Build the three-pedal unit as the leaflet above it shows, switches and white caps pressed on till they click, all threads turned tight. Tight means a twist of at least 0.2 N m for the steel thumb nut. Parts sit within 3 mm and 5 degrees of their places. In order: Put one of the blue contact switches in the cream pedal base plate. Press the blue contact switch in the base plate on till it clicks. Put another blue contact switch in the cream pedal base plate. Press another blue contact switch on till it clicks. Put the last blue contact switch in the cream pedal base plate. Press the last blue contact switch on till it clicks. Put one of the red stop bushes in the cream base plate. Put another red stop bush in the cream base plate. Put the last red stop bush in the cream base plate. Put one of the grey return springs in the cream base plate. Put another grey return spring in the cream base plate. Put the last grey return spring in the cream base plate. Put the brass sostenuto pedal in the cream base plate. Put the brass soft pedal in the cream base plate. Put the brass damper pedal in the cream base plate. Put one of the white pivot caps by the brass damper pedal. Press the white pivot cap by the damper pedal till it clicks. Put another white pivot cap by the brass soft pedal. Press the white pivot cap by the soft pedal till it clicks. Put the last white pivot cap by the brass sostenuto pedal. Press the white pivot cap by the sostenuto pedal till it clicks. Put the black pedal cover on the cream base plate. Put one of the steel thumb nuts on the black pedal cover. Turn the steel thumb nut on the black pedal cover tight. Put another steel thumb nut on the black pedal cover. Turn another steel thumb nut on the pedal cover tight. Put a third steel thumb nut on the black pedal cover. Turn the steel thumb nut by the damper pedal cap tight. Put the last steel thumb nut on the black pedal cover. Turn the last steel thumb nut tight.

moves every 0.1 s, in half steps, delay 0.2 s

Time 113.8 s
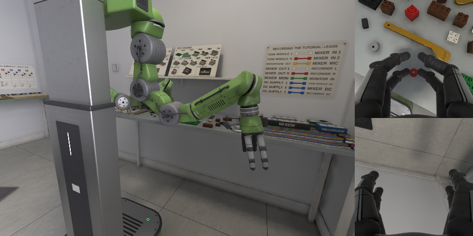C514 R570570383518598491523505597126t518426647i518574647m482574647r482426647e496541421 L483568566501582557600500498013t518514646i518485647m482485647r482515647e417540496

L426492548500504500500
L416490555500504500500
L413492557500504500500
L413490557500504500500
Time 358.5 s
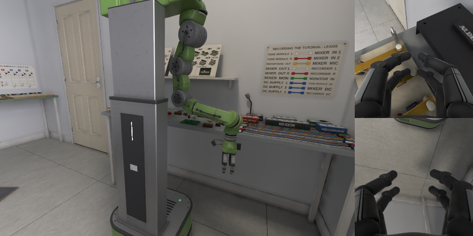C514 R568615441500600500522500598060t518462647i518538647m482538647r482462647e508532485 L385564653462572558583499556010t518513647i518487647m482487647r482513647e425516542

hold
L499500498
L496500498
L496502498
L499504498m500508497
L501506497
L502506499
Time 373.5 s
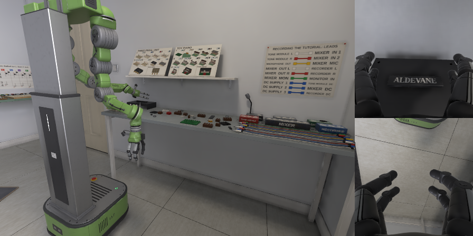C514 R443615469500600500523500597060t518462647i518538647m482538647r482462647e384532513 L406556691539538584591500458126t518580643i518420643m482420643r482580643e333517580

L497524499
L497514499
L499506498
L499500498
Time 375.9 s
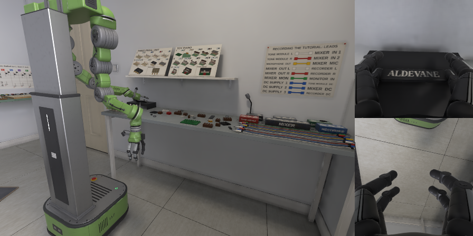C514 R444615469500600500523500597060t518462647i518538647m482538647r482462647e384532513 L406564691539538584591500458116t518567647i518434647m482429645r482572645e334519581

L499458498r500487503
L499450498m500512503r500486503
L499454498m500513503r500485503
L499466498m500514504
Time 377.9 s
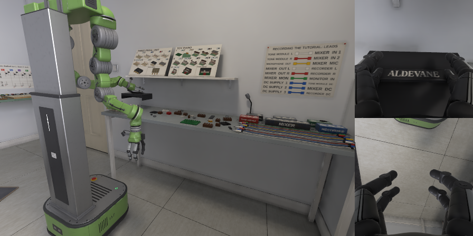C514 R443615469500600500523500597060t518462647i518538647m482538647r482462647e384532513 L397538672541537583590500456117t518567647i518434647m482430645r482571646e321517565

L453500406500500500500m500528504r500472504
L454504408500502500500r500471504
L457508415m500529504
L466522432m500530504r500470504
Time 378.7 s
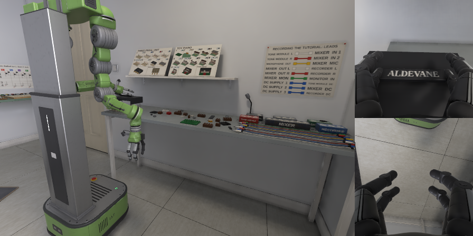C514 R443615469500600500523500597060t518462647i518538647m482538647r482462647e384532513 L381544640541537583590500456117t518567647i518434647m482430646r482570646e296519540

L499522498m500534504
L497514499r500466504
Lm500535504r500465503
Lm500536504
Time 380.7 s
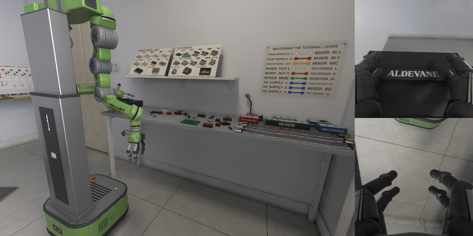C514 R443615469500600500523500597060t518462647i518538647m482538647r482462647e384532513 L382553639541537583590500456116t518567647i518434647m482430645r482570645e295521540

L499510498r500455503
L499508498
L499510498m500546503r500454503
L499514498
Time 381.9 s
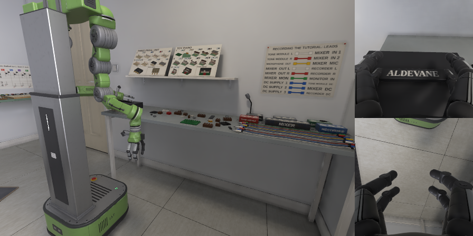C514 R443615469500600500523500597060t518462647i518538647m482538647r482462647e384532513 L382556639542536583589500455116t518567647i518434647m482429645r482569646e296522540

L496506501500500500500
hold
L496506501
L494506499
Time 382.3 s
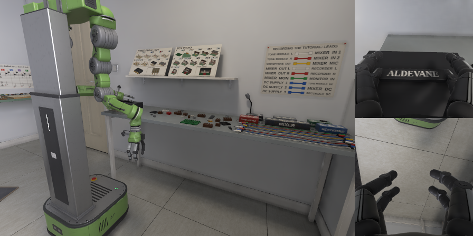C514 R443615469500600500523500597060t518462647i518538647m482538647r482462647e384532513 L382556639542537583589500455116t518567647i518434647m482430645r482569646e296522540

L495506496
hold
L498506494
L501506494
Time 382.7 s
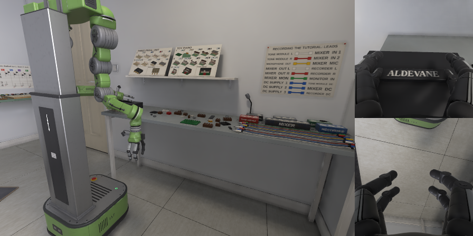C514 R443615469500600500523500597060t518462647i518538647m482538647r482462647e384532513 L382556639542537583590500455116t518567647i518434647m482430646r482569646e295522540

L502506496
L503506498
L504506502
L503506505
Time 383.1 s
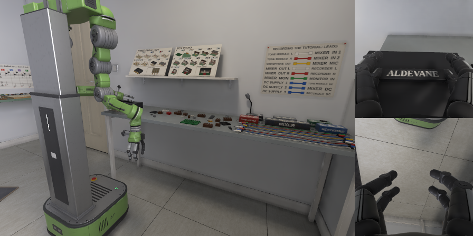C514 R443615469500600500523500597060t518462647i518538647m482538647r482462647e384532513 L382556638542537583589500455116t518567647i518434647m482429645r482569646e295522540

L502506506
L499508506
L495508506
L492508503
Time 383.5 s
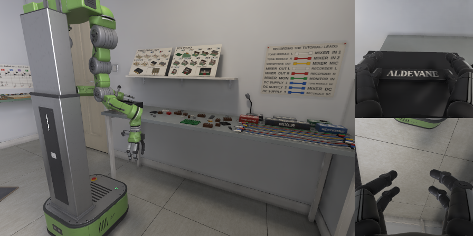C514 R443615469500600500523500597060t518462647i518538647m482538647r482462647e384532513 L382556639541537583590500456116t518567647i518434647m482429645r482569646e296522540

L490508500
L489508495
L491508494
L494508492
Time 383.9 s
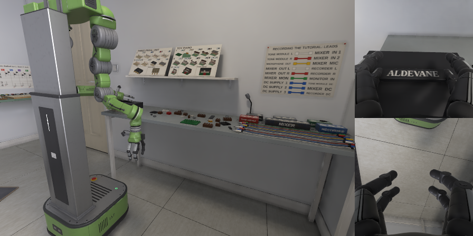C514 R443615469500600500523500597060t518462647i518538647m482538647r482462647e384532513 L382556639542537583589500455116t518567647i518434647m482430646r482569646e296522540

L499508491
L502508492
L504508495
L504508499
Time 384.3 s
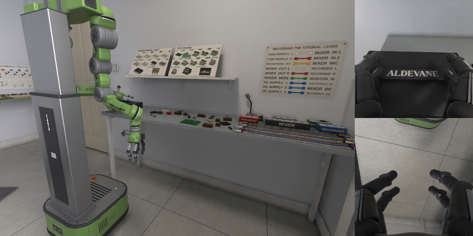C514 R443615469500600500523500597060t518462647i518538647m482538647r482462647e384532513 L381556638542536583590500455116t518567647i518434647m482429645r482569646e295522540

L504508502
L503508505
L501512504
L498516504
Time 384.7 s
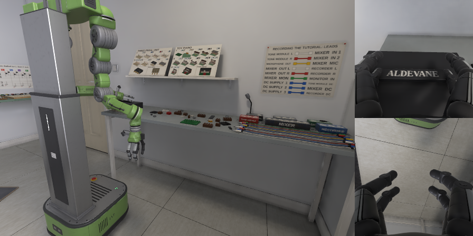C514 R443615469500600500523500597060t518462647i518538647m482538647r482462647e384532513 L382556638541537583590500455116t518567647i518434647m482429645r482568646e295522540

L497520502
L497522502
hold
L497522502
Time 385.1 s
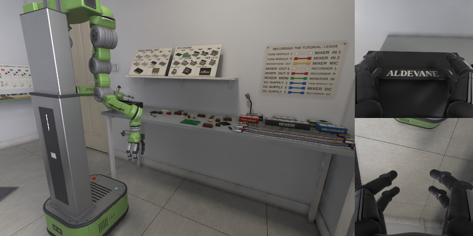C514 R443615469500600500523500597060t518462647i518538647m482538647r482462647e384532513 L382557638542536583590500455116t518567647i518434647m482429645r482569646e296523540

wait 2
L497516502
L497508502
L497500502
L498490501
L498482501
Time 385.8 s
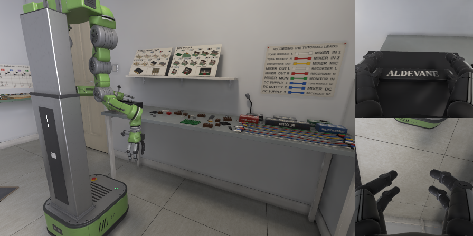C514 R443615469500600500523500597060t518462647i518538647m482538647r482462647e384532513 L382556638541537583590500456116t518567647i518434647m482429645r482569646e296522540

L498474501
L499476498
L499480498
L499488498
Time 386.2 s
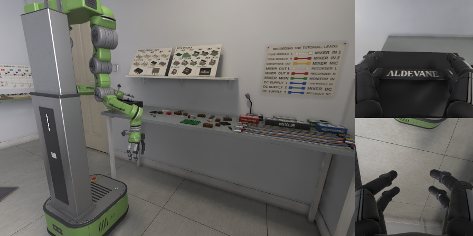C514 R443615470500600500523500597060t518462647i518538647m482538647r482462647e384532513 L382554639541537583590500455116t518567647i518434647m482429645r482569646e295521540

hold
hold
hold
L499500498502500499500
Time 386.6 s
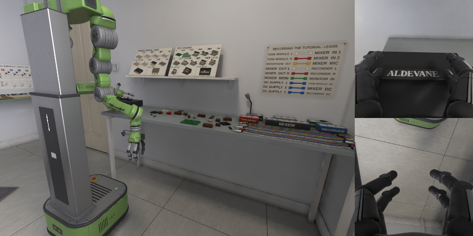C514 R443615469500600500523500597060t518462647i518538647m482538647r482462647e384532513 L382551639541537583590500455116t518567647i518434647m482429645r482569646e295521540

L499502498
L499510498502500499500
L500516500
L500516500
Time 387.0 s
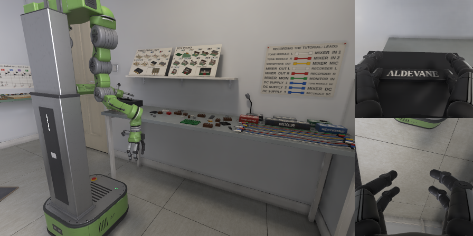C514 R443615469500600500523500597060t518462647i518538647m482538647r482462647e384532513 L382552639542536583590500455116t518567647i518434647m482429645r482569646e295521540

L497512499
L497510499
L499508498
L499510498
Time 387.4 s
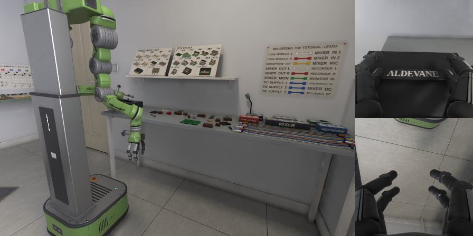C514 R443615469500600500523500597060t518462647i518538647m482538647r482462647e384532513 L382555639542536584590500455116t518567647i518434647m482429645r482569646e295522540

L499512498
L499518498
L499524498
hold
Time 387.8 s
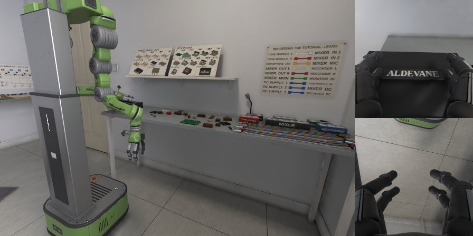C514 R443615469500600500523500597060t518462647i518538647m482538647r482462647e384532513 L382556639542535584589500455116t518567647i518434647m482429645r482569646e295523540

hold
hold
L497514499
L497504499
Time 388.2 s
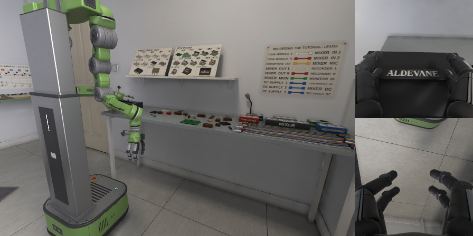C514 R443615469500600500523500597060t518462647i518538647m482538647r482462647e384532513 L382557639542535584589500455116t518567647i518434647m482429645r482568646e296523540

L498504501497500499500
hold
hold
L496504501
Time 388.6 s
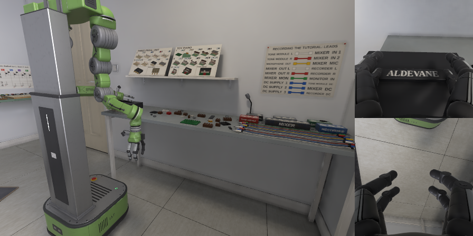C514 R443615469500600500523500597060t518462647i518538647m482538647r482462647e384532513 L382556639542536583589500455116t518567647i518434647m482429645r482569646e295523540

hold
L494504499
L495504496
L497506495
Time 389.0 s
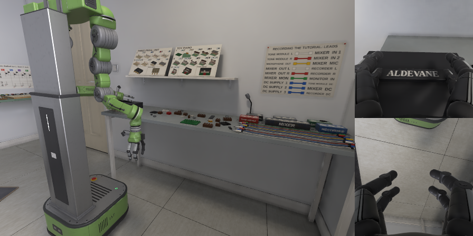C514 R443615469500600500523500597060t518462647i518538647m482538647r482462647e384532513 L382556639542536583589500455116t518567647i518434647m482429645r482569646e295522540

L498506494
L501504494
L502506496
L504506499
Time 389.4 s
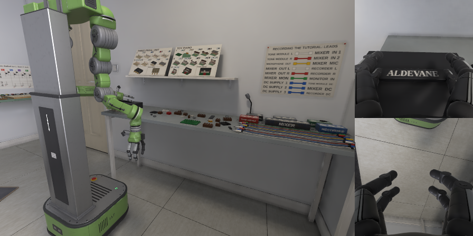C514 R443615469500600500523500597060t518462647i518538647m482538647r482462647e384532513 L381556638542535584589500455116t518567647i518434647m482429645r482569646e295522540

L504506502
L503506505
L503506508
L498506508
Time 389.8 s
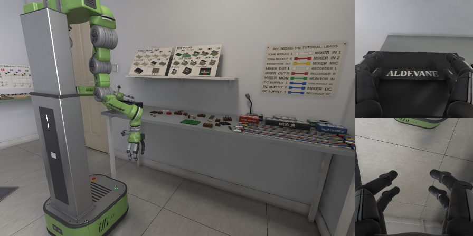C514 R443615469500600500523500597060t518462647i518538647m482538647r482462647e384532513 L382556638542536584589500455116t518567647i518434647m482429645r482568646e295523540

L495506506
L492506503
L490506500
L489506495
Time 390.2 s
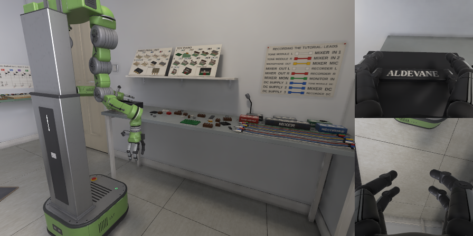C514 R443615469500600500523500597060t518462647i518538647m482538647r482462647e384532513 L382556640542536583589500455116t518567647i518434647m482429645r482569646e296523540

L493506493
L494506492
L499506491
L503506493
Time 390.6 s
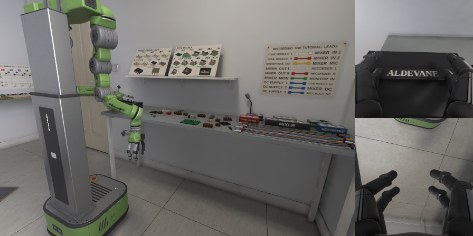C514 R443615469500600500523500597060t518462647i518538647m482538647r482462647e384532513 L381556639542535583589500455116t518567647i518434647m482429645r482569646e295522539

L505506497
L506506498
L507506503
L503508505
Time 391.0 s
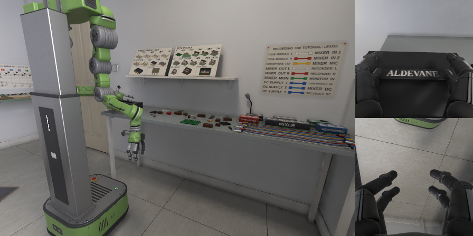C514 R443615469500600500523500597060t518462647i518538647m482538647r482462647e384532513 L382556638542535584589500455116t518567647i518434647m482429645r482568646e295522540

L501512504
L497516502
L497520502
L497524502
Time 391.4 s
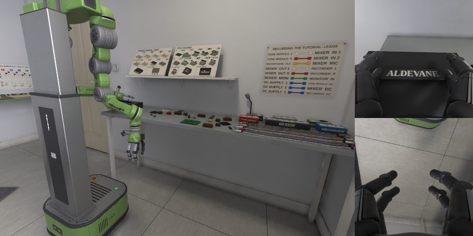C514 R443615469500600500523500597060t518462647i518538647m482538647r482462647e384532513 L382557638542535584589500455116t518567647i518434647m482429645r482568646e295523540

hold
hold
L497516502
L497508502
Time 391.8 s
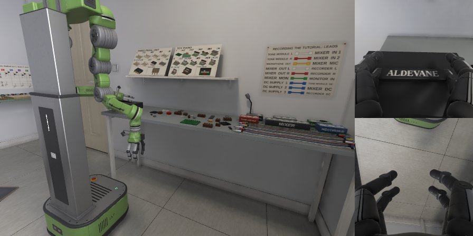C514 R443615469500600500523500597060t518462647i518538647m482538647r482462647e384532513 L382557638542535584589500455116t518567647i518434647m482429645r482569646e296523540

L497500502
L497490502
L497482502
L500474500
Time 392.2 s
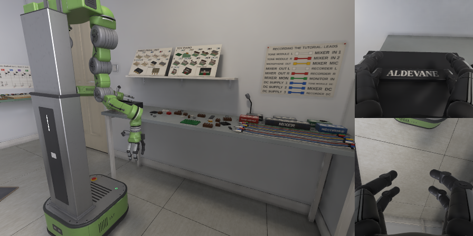C514 R443615469500600500523500597060t518462647i518538647m482538647r482462647e384532513 L382556639542536583590500455116t518567647i518434647m482429645r482569646e295522540

L499476498
L499480498
L500486500
hold
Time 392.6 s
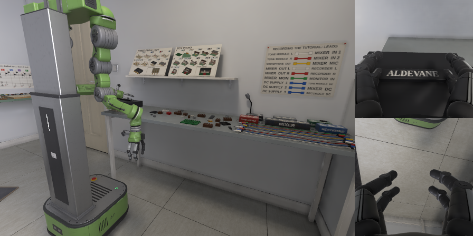C514 R443615469500600500523500597060t518462647i518538647m482538647r482462647e384532513 L381552639542536583589499455116t518567647i518434647m482429645r482569646e295521539

hold
L497500499
L493500500503500501500
L491502501
L494504502502500499500
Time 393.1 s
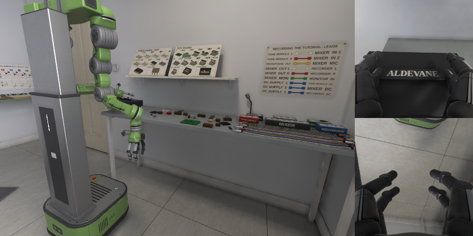C514 R443615469500600500523500597060t518462647i518538647m482538647r482462647e384532513 L381551639542536583589499455116t518567647i518434647m482429645r482569646e295521539

L496508501
L497514499
L499516498
L500514500
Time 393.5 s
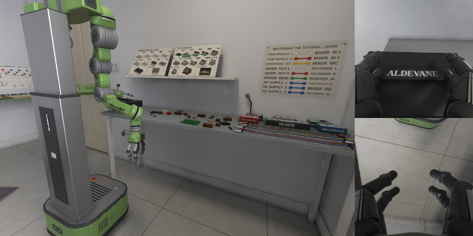C514 R443615469500600500523500597060t518462647i518538647m482538647r482462647e384532513 L380553639542535584589500455116t518567647i518434647m482429645r482569646e294521539

L500510500
L499508498
L499508498
L499512498
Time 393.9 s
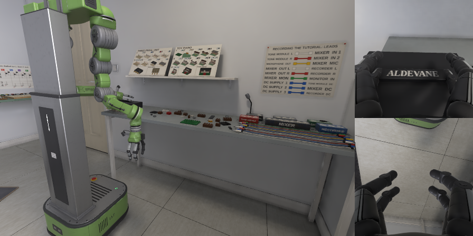C514 R443615469500600500523500597060t518462647i518538647m482538647r482462647e384532513 L380556640542535584589500455116t518567647i518434647m482429645r482569646e295522539

L499514498
L499514498
L499508498
hold
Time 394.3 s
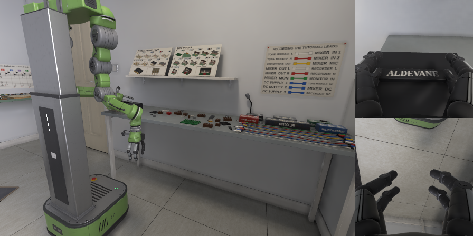C514 R443615469500600500523500597060t518462647i518538647m482538647r482462647e384532513 L380559639542535584589500455116t518567647i518434647m482429645r482569646e295523539

hold
Lt500504500i500496500m500544505r500458504
Lt500509499i500490499m500537508r500465507
Lt500511497i500488497m500532508r500470507
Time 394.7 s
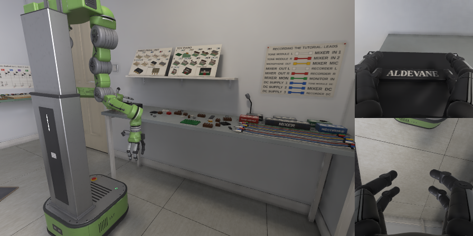C514 R443615469500600500523500597060t518462647i518538647m482538647r482462647e384532513 L380560639542535584589500455117t518567647i518434647m482429645r482569646e295524539

Lm500530507r500471507
Lm500528506r500474506
Lm500526505r500476505
Lt500501500m500524506r500478505
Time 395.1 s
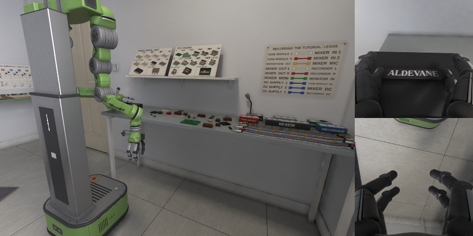C514 R443615469500600500523500597060t518462647i518538647m482538647r482462647e384532513 L380560639542535584589500455126t518578644i518422644m482430648r482569648e295524539

Lm500522505r500480505
Lm500520505r500482504
Lm500518504r500484504
Lm500516504r500486503
Lm500514503r500487503
Lm500512503r500489503
Lm500510502r500490502
Lm500509502r500492502
Lm500508502r500494502
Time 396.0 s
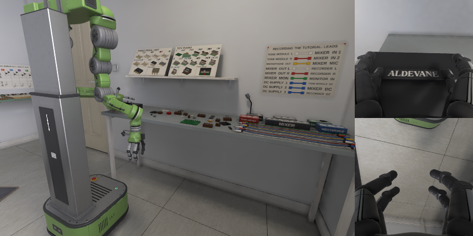C514 R443615469500600500523500597060t518462647i518538647m482538647r482462647e384532513 L380560639542535584589500455126t518579644i518421644m482430647r482570647e295524539

Lm500505502r500496501
Lm500504501r500497501
Lm500502501r500498501
Lm500501500r500499500
Lm500499500r500501500
Lm500498499r500502499
Lm500497499r500503499
Lm500496499r500503499
Lm500495498r500504498
Lm500496498r500504498
hold
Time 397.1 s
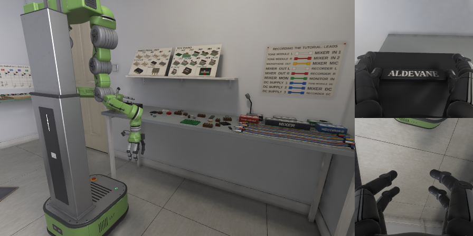C514 R443615469500600500523500597060t518462647i518538647m482538647r482462647e384532513 L380560639542535584589500455126t518579644i518421644m482425646r482575646e295523539

hold
hold
L500494500
L500486500
L498480501
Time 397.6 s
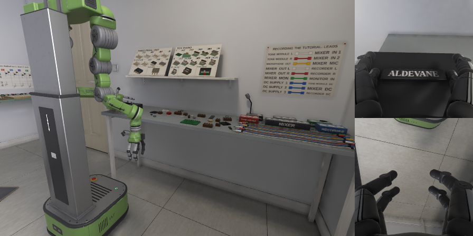C514 R443615469500600500523500597060t518462647i518538647m482538647r482462647e384532513 L380560639542535584589500455126t518579644i518421644m482422644r482579644e295523539

L499478498
L501478497
L508478494498500501500t500494503i500503502m500502501r500498501
L525482480495502503500t500488503i500508503m500507503r500493503
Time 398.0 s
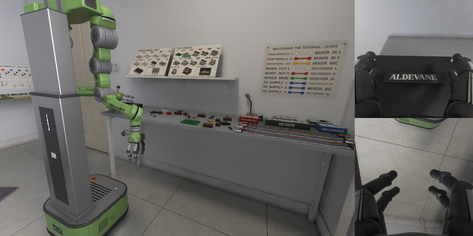C514 R443615469500600500523500597060t518462647i518538647m482538647r482462647e384532513 L380556639542535584589500455126t518579644i518421644m482422644r482579644e295522539

L547484466491506504500t500486502i500512502m500511502r500489502
L567494452487508506500t500492501i500512502m500510502r500490502
L578502444484508508500t500498500i500511500m500511501r500490501
L583508441482508510500i500512500m500512500r500488500
